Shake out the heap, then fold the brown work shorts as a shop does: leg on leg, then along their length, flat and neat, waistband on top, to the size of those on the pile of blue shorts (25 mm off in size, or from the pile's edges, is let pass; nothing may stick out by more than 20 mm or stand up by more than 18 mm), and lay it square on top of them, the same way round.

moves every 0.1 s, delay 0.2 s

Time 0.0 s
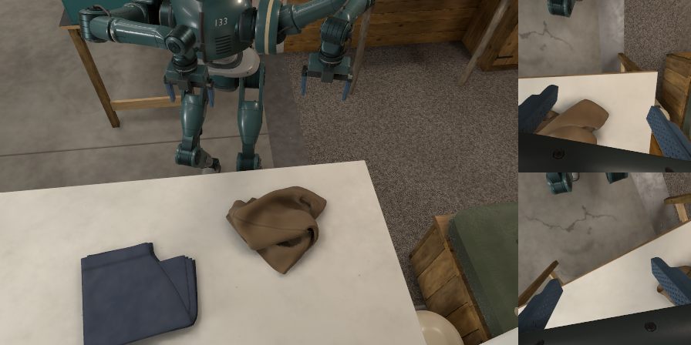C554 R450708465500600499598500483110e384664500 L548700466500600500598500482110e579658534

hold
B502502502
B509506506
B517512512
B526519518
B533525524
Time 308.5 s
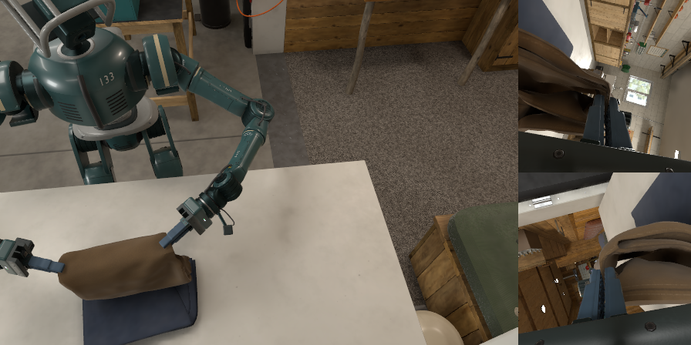C554 R384719340595527485474596504004e275706396 L442719355429519432486402487004e500718464

R496494514500501500500 L497492511500502500500
R496494515500502500500 L497493511
R495494516 L497493512500502500500
R495495516500502500500 L497493513500502499500
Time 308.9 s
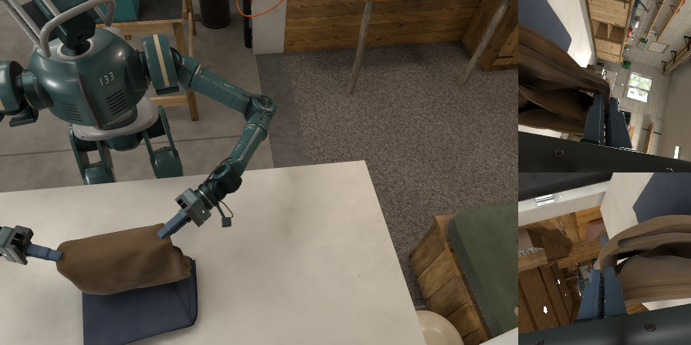C554 R383716346595526483474597504004e269702400 L440715360427519435486402487004e502716467

R496496517500502500500 L497493512500502500500
R495496518500502500500 L497493513500502500500
R494496518500502500500 L496494514500503500500
R495497517500502500500 L496495513
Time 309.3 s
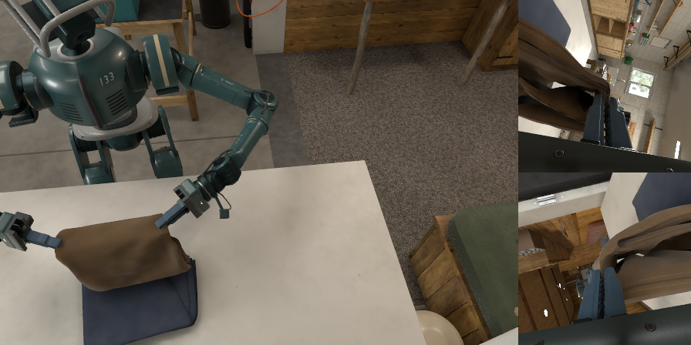C554 R381714353594526480474597505004e265700403 L439712365425519436485402488004e503714470

R497498510 L498497508500501500500
R499499503
hold
hold
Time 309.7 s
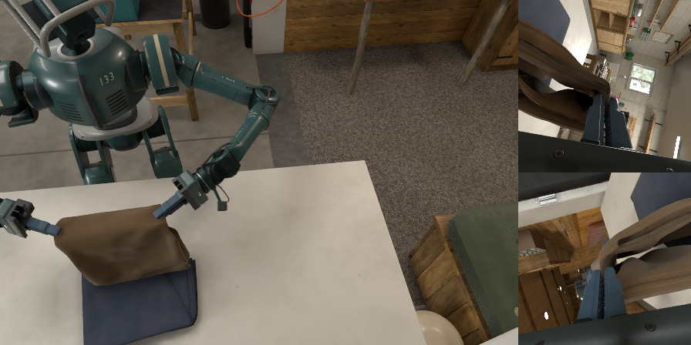C554 R379713359594526477475597506004e262697407 L437710370423519439485402488004e505713473

hold
hold
hold
hold
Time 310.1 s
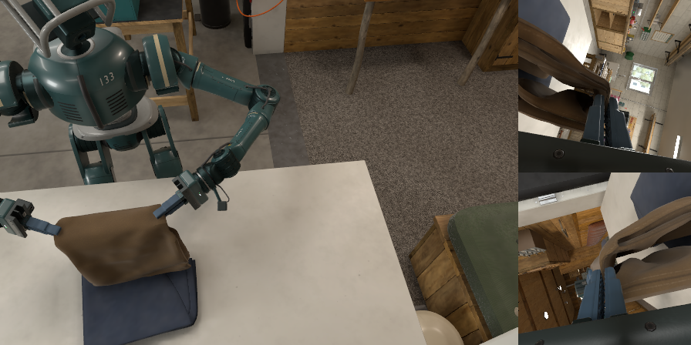C554 R379713359594526478474597506004e262697407 L437710370423519439485402488004e505713473

hold
hold
hold
hold
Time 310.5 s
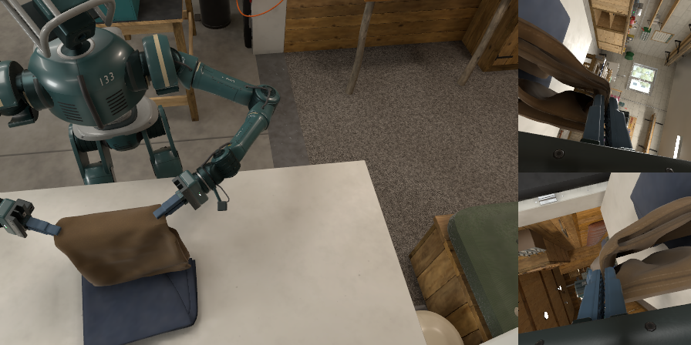C554 R379713359594526478474597506004e262697407 L437710370423519439485402488004e505713473

hold
hold
hold
hold
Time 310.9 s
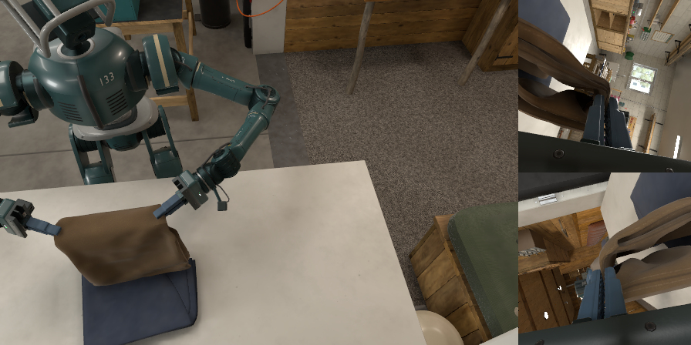C554 R379713359594526478474597506004e262697407 L437710370423519439485402488004e505713473

hold
hold
hold
hold
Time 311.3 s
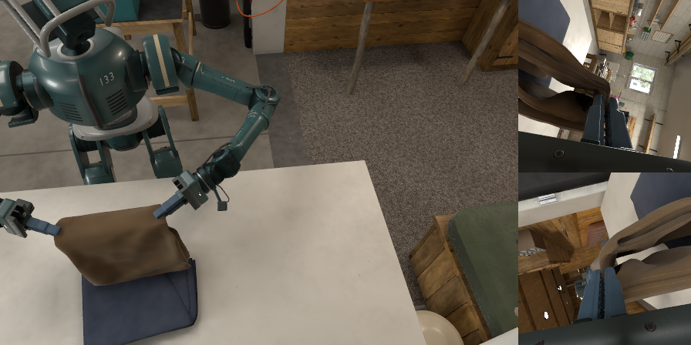C554 R379713359594526478474597506004e262697407 L437710370423519439485402488004e505713473

hold
hold
hold
hold
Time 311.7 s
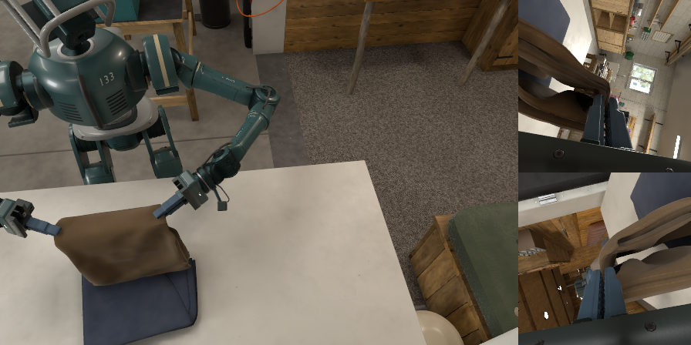C554 R379713359594526478474597506004e262697407 L437710370423519439485402488004e505713473

hold
hold
hold
R500499501504500500500 L500499500505500501500
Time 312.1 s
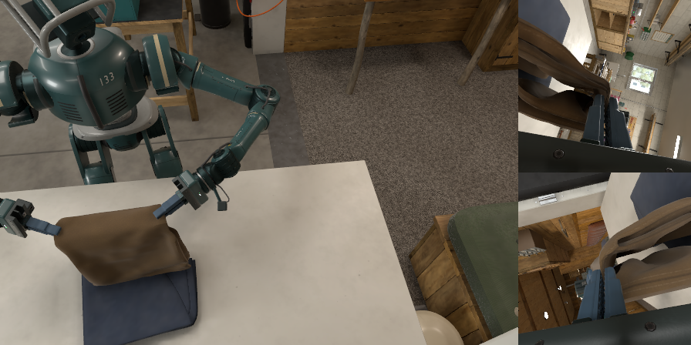C554 R379713359594526478474597506004e262697407 L437710370423519439485402488004e505713473

R500499501509499501500 L501498501509499502500
R500498500511499502500 L501498501510499502500
R500498500511499502500 L500498501511499502500
R499499500510499502500 L500498501511499501500
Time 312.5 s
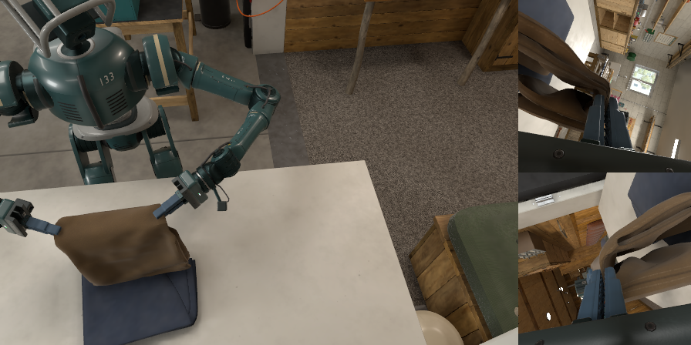C554 R379713360594528480474596512004e262696407 L437710370423522440486403482004e505711472

R499499500511499502500 L501498501511499501500
R500498500511499502500 L501498501511499502500
R500498500511499502500 L501498501511499502500
R499498501511499502500 L500498501511499502500
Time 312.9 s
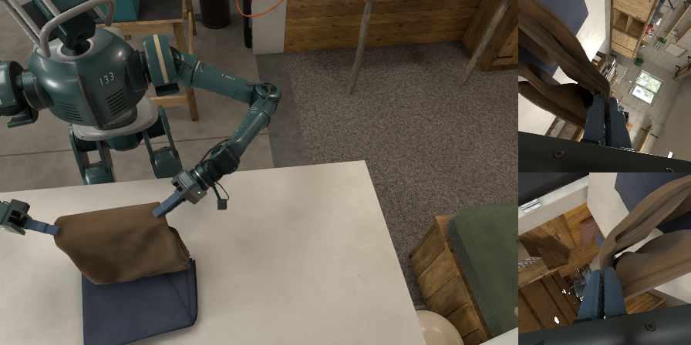C554 R379712359593534486470592527004e263695405 L437709370423530443489407465004e505707470

R499498501510499501500 L500498501510499502500
R500499500506499501500 L501499501506499501500
hold
hold
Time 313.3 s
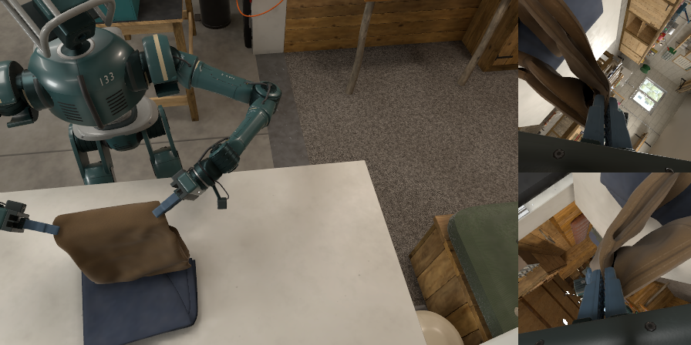C554 R379711360592538493468585541004e265694403 L437708370423536448493413451004e505705468

L500499500
hold
hold
hold
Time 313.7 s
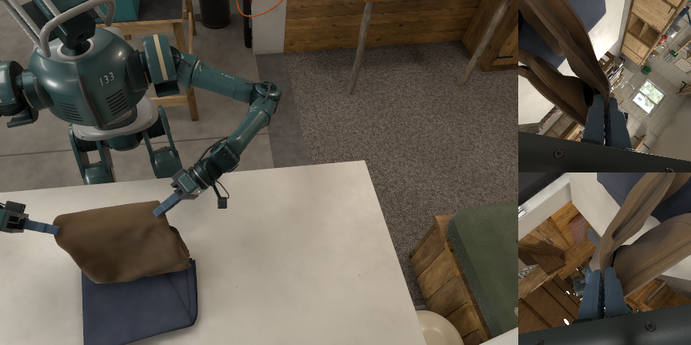C554 R379711360592539495467584542004e265694403 L437708370423537448493414449004e505704467

hold
hold
hold
R499499500
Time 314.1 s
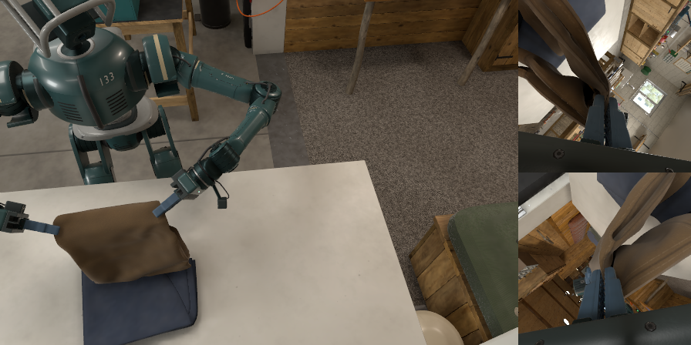C554 R379712360592539495467584542004e265694403 L437708370423537448493414449004e505704467

hold
hold
hold
hold
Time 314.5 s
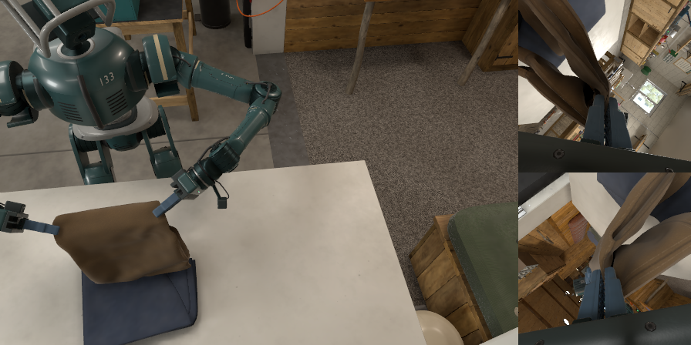C554 R379711360592539495467584542004e265694403 L437708370423537448493414449004e505704467

hold
hold
hold
hold
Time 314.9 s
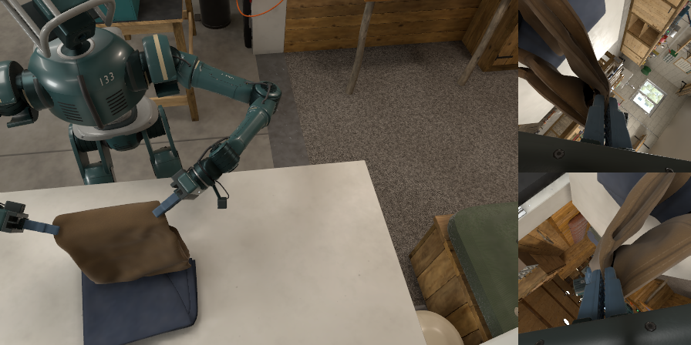C554 R379711360592539495467584542004e265694403 L437708370423537448493414449004e505704467

hold
hold
hold
R499503500495501499500 L500504501495500499500
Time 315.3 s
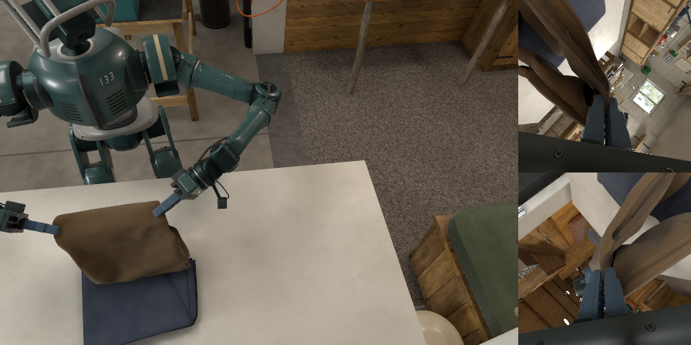C554 R379711360592539495467584542004e265694403 L437708370423537448493414449004e505704467

R499505501490501498500 L500508502490500498500
R499506501489501497500 L500509501488500498500
R499505499489501497500 L500508500488501498500
R499504499489501498500 L500508500489501498500
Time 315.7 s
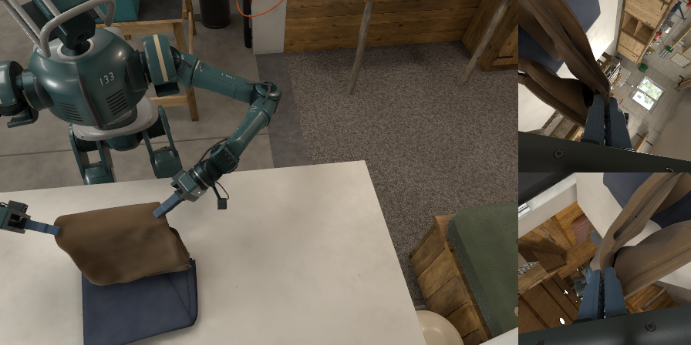C554 R379713360593536490469589534004e264695404 L437711371424533444491410458004e506706469

R500504499489501498500 L500507500489500498500
R500504498492500498500 L501505498492499498500
R501503495495499499500 L501504496495499499500
R502503491496499499500 L502504494496499499500
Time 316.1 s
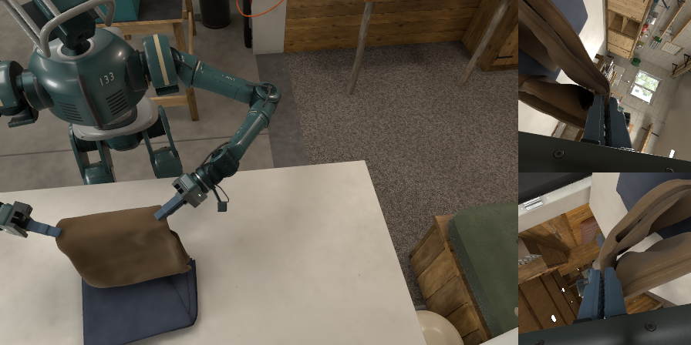C554 R379715359594531484472594519004e263697406 L437714371424526440488404474004e505710473

R503503489497499499500e506504494 L503504492497499500500
R503502487497499499500e507503493 L503503490497499500500
R503502486496499499500 L503503489496499499500
R504503486496499499500 L503503489496499499500
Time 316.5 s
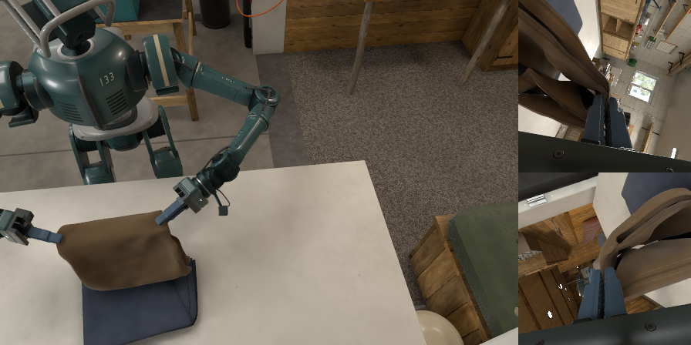C554 R380717354594529484473595513004e265699404 L438716367426523437488403480004e504713471

R504503486497499499500 L504504489497498499500
R504503487498499499500 L503504490
R503504489 L503504491499499500500
R503504489499499500500 L503504491498499500500
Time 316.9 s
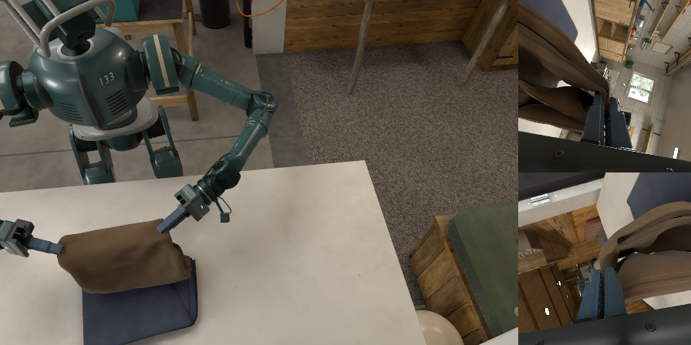C554 R382718349595527484474596508004e268702401 L439718362427521435487402483004e503715469

R503504488499499500500 L503505491
R503504488499499499500 L503505491499499499500
R503504488499499499500 L502505491499499499500
R503504489499499500500 L503505490499498500500
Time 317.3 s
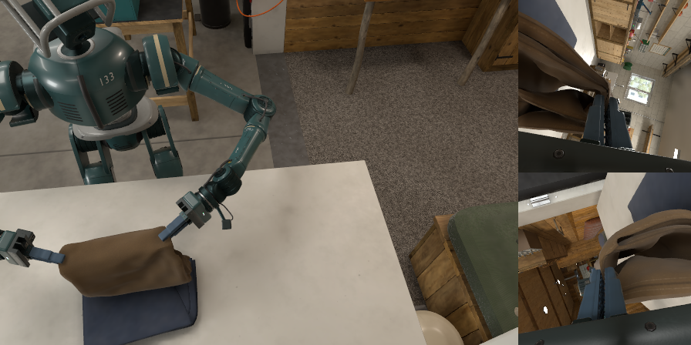C554 R383720344595527485474596507004e272704398 L441720358428520434487402485004e501717466

R503505488499499500500 L503506490
R503505488498499499500 L503506490499499500500
R503505489 L503505491499499499500
R502502493 L502503495
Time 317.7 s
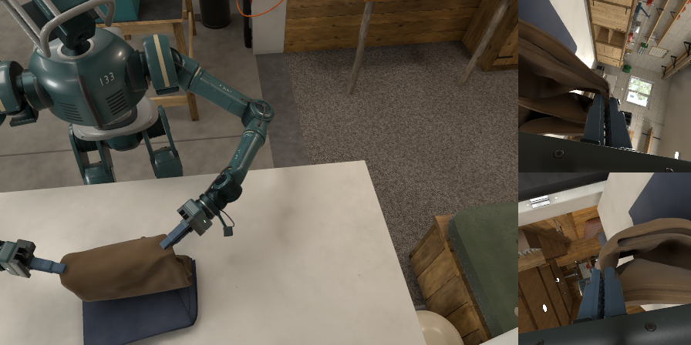C554 R385722339596526487474597505004e276707396 L442722354429520432487402486004e500719464

hold
hold
hold
L500500500499500500500
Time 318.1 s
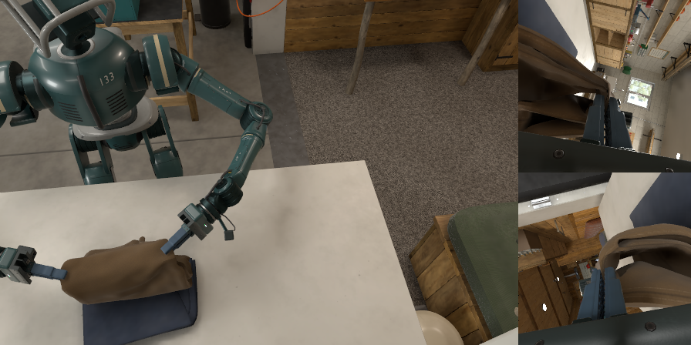C554 R385723336596525487475597504004e278709395 L442723352430520432486402486004e499720462

hold
R500500500500499500500
hold
hold
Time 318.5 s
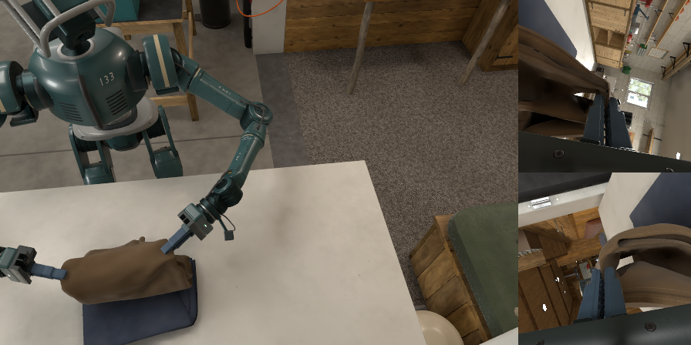C554 R385723336596526487475597504004e278709395 L442723352430519431486402487004e498721462

hold
hold
R501504495 L502504495
R503509489 L503508489
R504511486 L503511487
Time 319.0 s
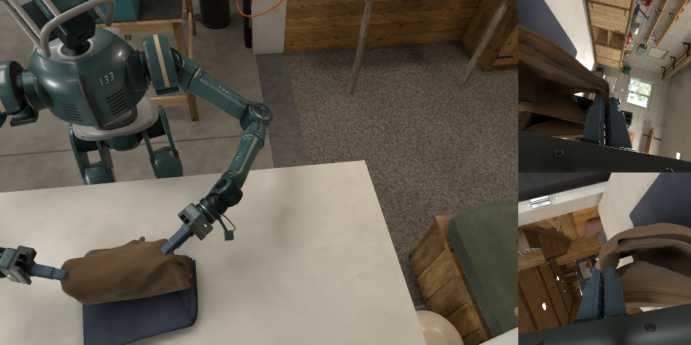C554 R385724336596526487475597504004e278709394 L442724352430519431486402487004e498721462

R504511487 L504511488
R504510488499500500500 L504510489499499501500
R503511488 L504510489
R503511488 L503512489
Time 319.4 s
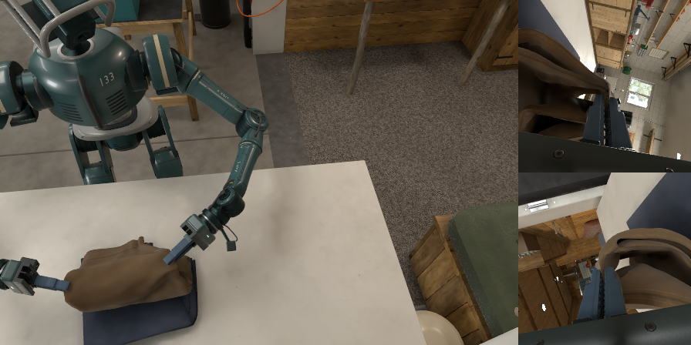C554 R387729330596526488475597504004e283712392 L444728346430519431486402487004e495723458

R503512489500499500500 L502512489
R503512489 L503511490
R504512489 L503511490
R503512489 L503512490
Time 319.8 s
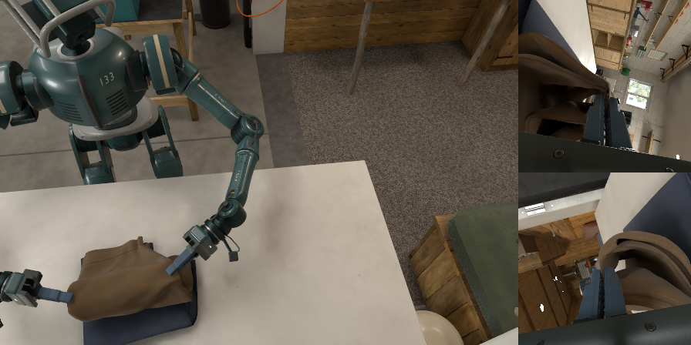C554 R388734325596526489474597503004e288715390 L445734341430518431487402487004e492726454

R503512490 L503512490
R503512491 L503512491
R503512490 L503512491
R502513490 L502513491
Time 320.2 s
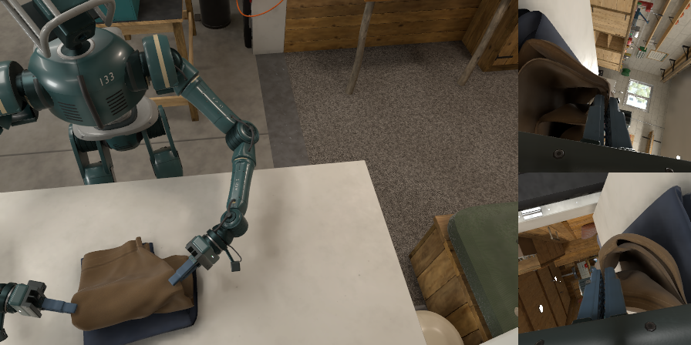C554 R390739321596526489474597503004e294717388 L447739337430518431487402487004e488729450

R502512492 L502512492
R502511493 L503511493
R502511492 L502511493
R502511493 L502512493
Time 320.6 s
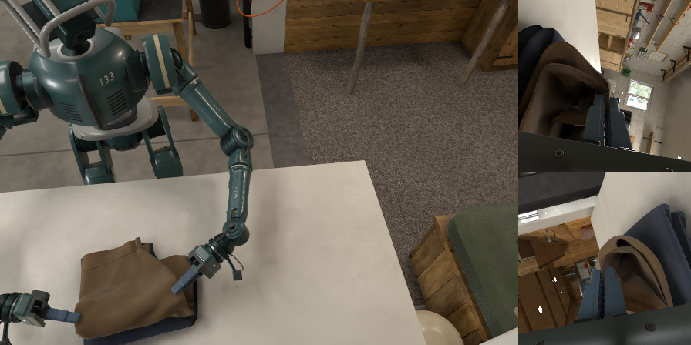C554 R391745317596526489474597503004e300719387 L448745333430518431487402487004e484730446

R502511493 L502512494500499499500
R502511494499500500500 L502511494
R502509495 L502510495
R501506497 L501506497
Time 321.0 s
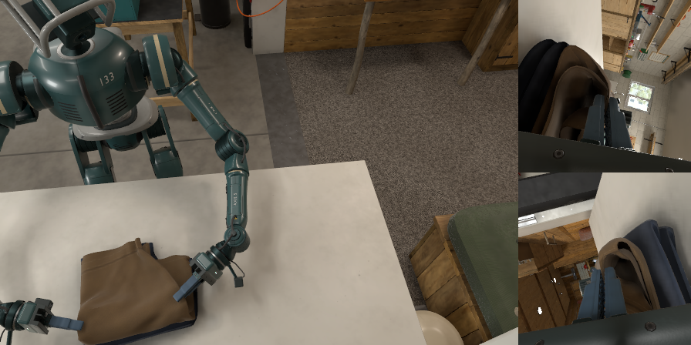C554 R392751314596526489474597503004e308721386 L449751330431519430487402487004e479731442

hold
hold
R500503500 L500504501
R499506500 L500508501500501500500
R500507500500501500500 L499509501
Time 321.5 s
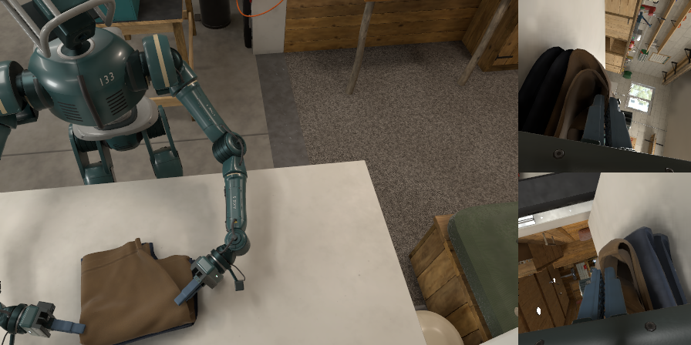C554 R392752313596526489474597503004e310721386 L449752329431519430487402487004e478732441

R500506499 L499508500
R500503500 L500506500
R500501500
hold
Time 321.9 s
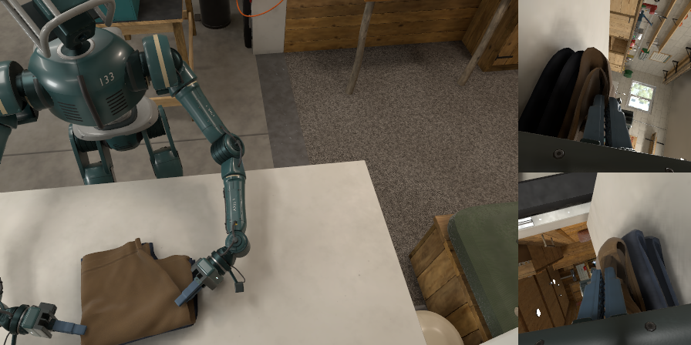C554 R392755313596526488474597503004e311723386 L448756329430519431487402487004e476733440

hold
L500496500500500500514
L500493500500500500517
L502495501
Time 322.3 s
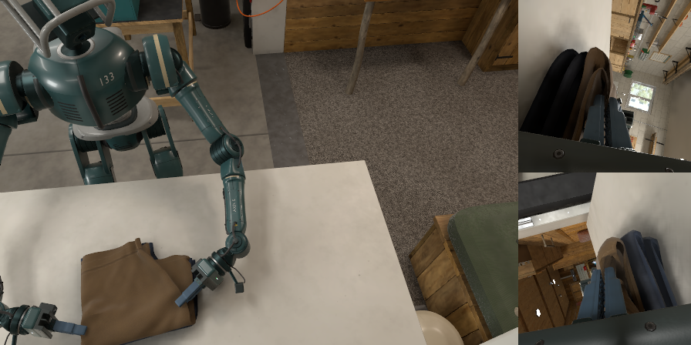C554 R392755313596526488474597503004e311723386 L448756329430519431487402487004e476733440

L506498501500500500505
L509499502
L511499503
L511499503
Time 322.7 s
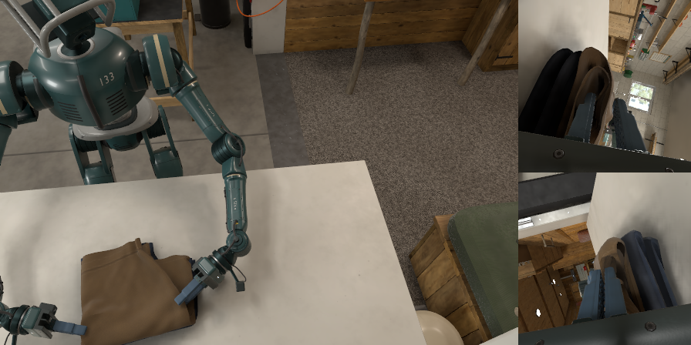C554 R392755313596526488474597503004e311723386 L450754330430519431487402487024e478732441

L511498503
L510498503
L509497502
L509496502
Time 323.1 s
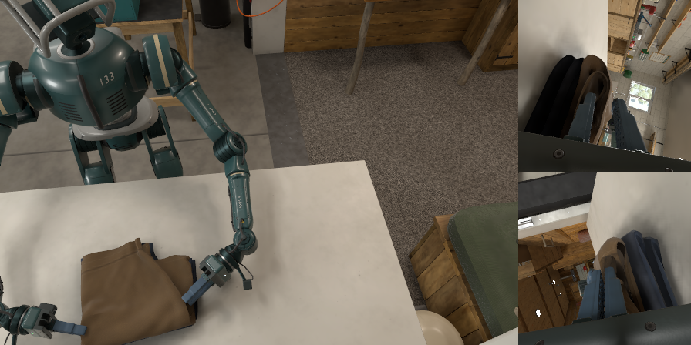C554 R392755313596526488474597503004e311723386 L454754331430519431487402487024e479731442

L509496503
L506497502
hold
hold
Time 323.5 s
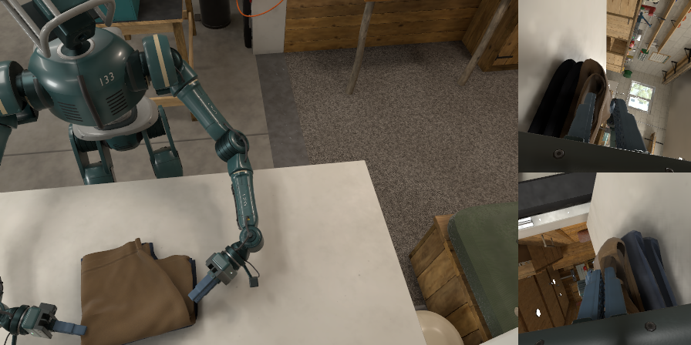C554 R392755313596526488474597503004e311723386 L459752332430519431487402487024e481730442

hold
hold
R500496500500500500516
R499493499500499500518
R498495499
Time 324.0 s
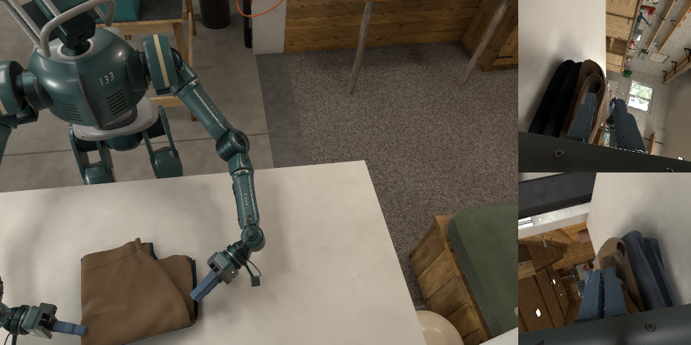C554 R392755313596526488474597503004e311723386 L459752332430519431487402487024e481730442

R498499499500500500510
R496501498
R494501498
R493501498
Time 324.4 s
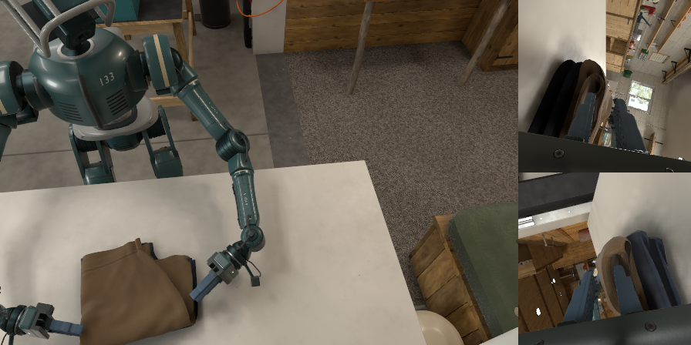C554 R391753312596526488474596503024e310722386 L459752332430519431487402487024e481730442

R493501498
R495501499
hold
hold
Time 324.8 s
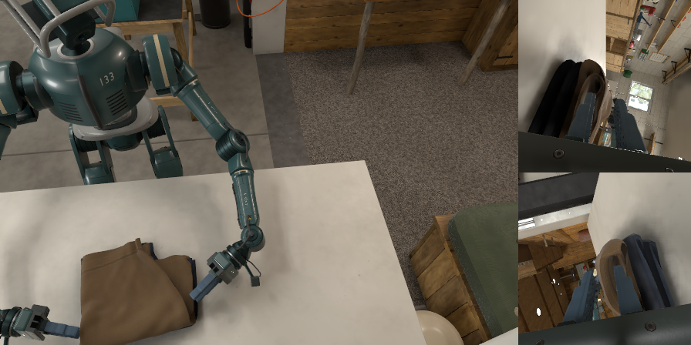C554 R388754311596526488474597503024e310722386 L459752332430519431487402487024e480730442

hold
hold
hold
R501501500
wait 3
R492498497 L507500501
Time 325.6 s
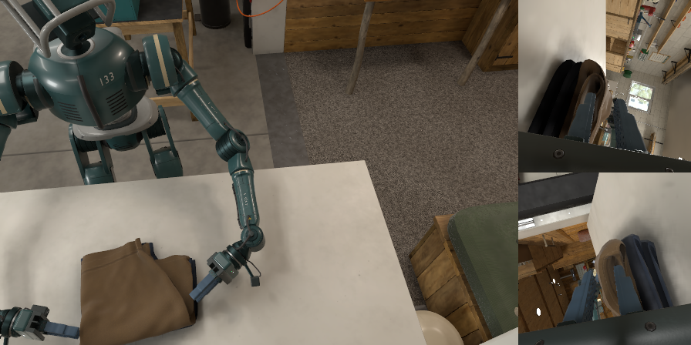C554 R388754311596526488474597503024e310722386 L459752332430519431487402487024e481730442

R484496494 L514500503
R480496493 L517500505
R480497495500500499500 L517500506
R479497498499501498500 L515499508
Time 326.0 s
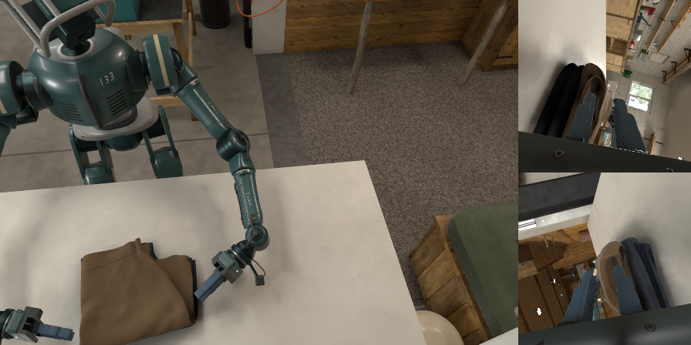C554 R383753310596526489474596503024e309721386 L463752333430519431487402487024e481729442

R477498500499503498500 L515500510
R475499504500504498500 L515500514500500501500
R475499508500503497500 L514500518
R473499511500503497500 L515499523499500501500
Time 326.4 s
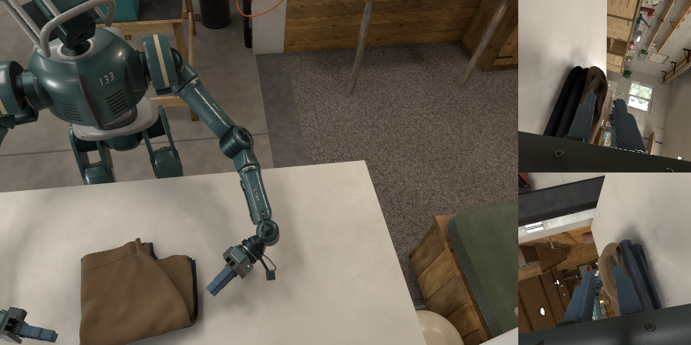C554 R374752309596524485476597503024e304721387 L470752337430519431487402487024e483728444

R473499514500503497500 L514499526
R471499518499503497500 L513499530499501501500
R470499521499503498500 L512499532
R468499524500503497500e462496526 L512499536499500501500
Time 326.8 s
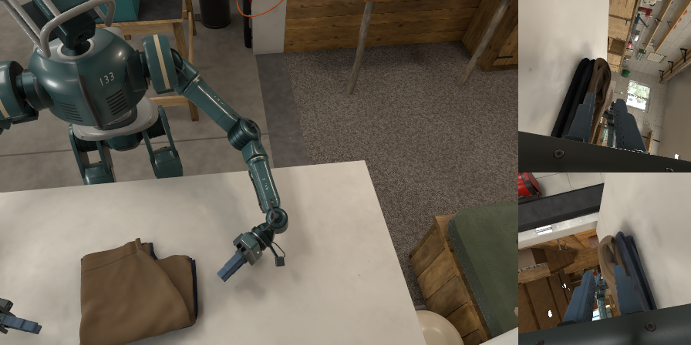C554 R360752316596519480481598504024e285724397 L477751349430517431488401488024e491730457

R468499527500503497500 L512499539499500502500
R466500530500503497500 L513499542
R468500529500503497500 L511499541
R480500518 L506499526
